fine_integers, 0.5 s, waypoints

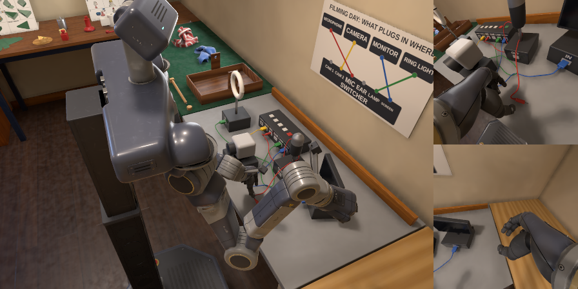R 443 -330 317, 24 35 -90, 82 -57 0, 29, tips 15 25 124, 23 69 126, 6 69 125, -10 40 66, -21 39 60. L 370 -28 82, 21 -23 -95, -60 -79 6, 32, tips 15 -14 124, 15 -79 125, 6 -44 74, -10 -40 66, -21 -40 59. Base. Camera -36 -707 1011, 26 70 -67, 93 -36 -1
44291,-33029,31747,-25519,-13325,-5724,2912,1470,2456,12417,2326,6853,12564,603,6882,12535,-997,4046,6627,-2097,3911,5992,37021,-2756,8189,28084,-9321,4110,3226,1471,-1448,12449,1479,-7941,12549,635,-4408,7376,-1023,-4000,6599,-2122,-3950,5921,0,0,0

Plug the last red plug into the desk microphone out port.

44277,-33053,31748,-25527,-13327,-5719,2910,1393,2445,12395,2328,6849,12565,605,6877,12538,-1000,4045,6623,-2064,3914,6009,37289,-3319,7123,26100,-13945,3511,3243,1483,-1423,12449,1481,-7961,12550,634,-4403,7380,-1034,-4026,6551,-2089,-3955,5924,-2,-10,3
